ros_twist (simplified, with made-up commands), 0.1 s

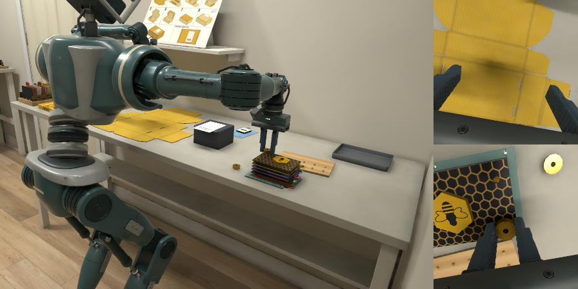R 326 -475 874, -1 0 -100, -10 100 0, 23. L 400 139 1006, 38 1 -93, 3 -100 0, 110. Base. Camera -565 -916 1251, 76 55 -35, 60 -80 5

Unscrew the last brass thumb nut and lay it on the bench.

right_twist: {linear: {x: 0.000, y: 0.000, z: 0.000}, angular: {x: 0.00, y: 0.00, z: 0.00}}
right_gripper: {position: 0.015}
left_twist: {linear: {x: 0.000, y: 0.000, z: 0.000}, angular: {x: 0.00, y: 0.00, z: 0.00}}
left_gripper: {position: 0.110}
cmd_vel: {linear: {x: 0.000, y: 0.000}, angular: {z: 0.00}}
